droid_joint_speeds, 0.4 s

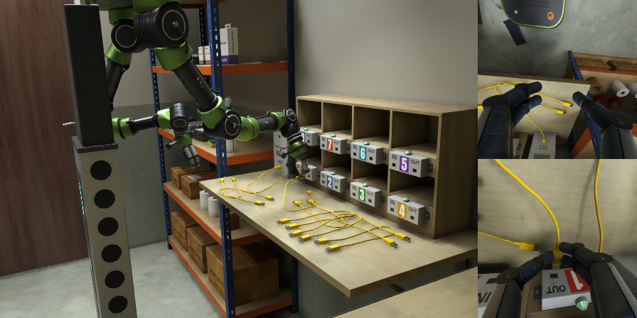R joints -22 29 62 -32 -90 -76, 640 -44 927, 11 18 -98, -18 97 16, 8, tips 0 -13 143, 12 11 146, -12 12 146. L joints -28 -35 135 -43 -104 -66, 284 219 977, 27 0 -96, 0 100 0, 46, tips 0 32 145, 12 -32 146, -12 -31 146. Torso joints 755. Base. Camera -248 -1444 1402, 40 89 -23, 91 -42 -5

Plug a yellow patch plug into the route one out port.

[0.00, 0.00, 0.00, 0.00, 0.00, 0.00, 1.00, 0.000, -0.003, 0.003, 0.000, 0.000, 0.000, 0.000, 0.000, 0.000, 0.00, 0.00, 0.00, 0.00, 0.00, 0.00, 0.63, 0.000, 0.000, 0.000, 0.000, 0.000, 0.000, 0.000, 0.000, 0.000, 0.000, 0.000, 0.000, 0.000]
